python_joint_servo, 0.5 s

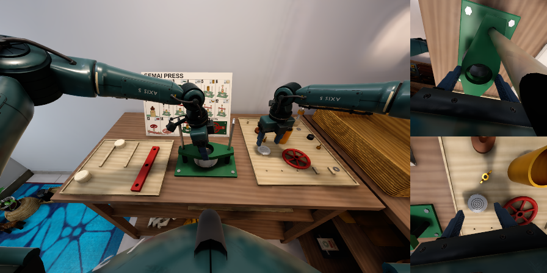R joints 106 40 -120 85 -76 73 29, 527 -248 69, 0 -1 -100, 18 -98 1, 69. L joints 109 18 -116 93 -68 60 -23, 461 9 94, 1 -19 -98, 100 1 1, 76. Torso joints 290. Base. Head 2 42. Camera 112 2 465, 74 2 -67, 3 -100 0
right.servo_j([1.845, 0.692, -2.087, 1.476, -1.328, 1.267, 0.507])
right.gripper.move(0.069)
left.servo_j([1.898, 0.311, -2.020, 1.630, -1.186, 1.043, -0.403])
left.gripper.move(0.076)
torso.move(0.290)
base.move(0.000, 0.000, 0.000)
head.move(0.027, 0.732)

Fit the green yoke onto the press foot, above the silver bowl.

left.servo_j([1.892, 0.318, -2.020, 1.633, -1.188, 1.031, -0.399])
left.gripper.move(0.088)
